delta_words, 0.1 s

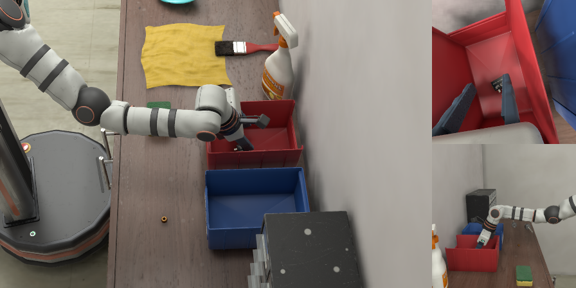R 115 1216 801, 47 88 4, 7 1 -100, 61. Camera 2091, 2 83 55, 100 -3 0

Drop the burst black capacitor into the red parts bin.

R up 1 tipaway 0 open 1
